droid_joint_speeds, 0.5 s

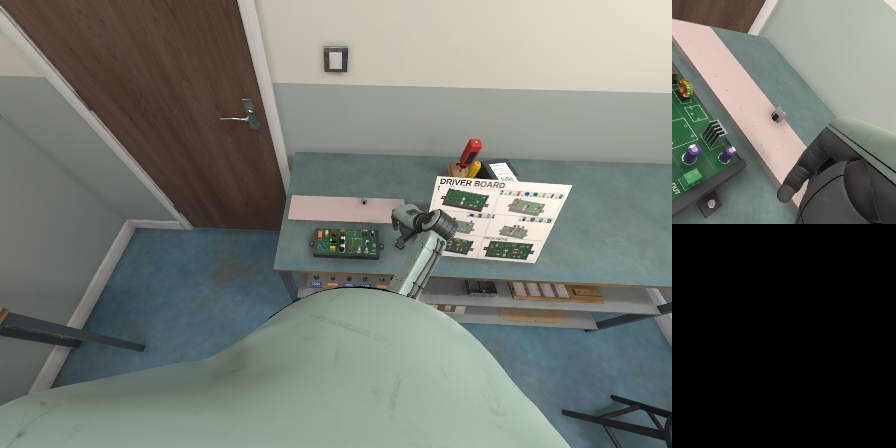R joints 20 13 92 27 -79 -51, 622 -93 86, 3 -4 -100, 86 51 1, 14, tips 20 33 149, 20 80 150, 8 52 89, -13 48 80. Torso joints 752. Base. Camera 98 16 899, 52 12 -84, 23 -97 0

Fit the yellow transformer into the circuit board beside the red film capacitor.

[0.15, 0.32, -0.56, 0.28, -0.33, -0.82, 0.88, 0.000, 0.000, 0.000, 0.000, 0.000, 0.000, 0.000, 0.000, 0.000, 0.000, 0.000, 0.000, 0.000, 0.000, 0.000, 0.000]
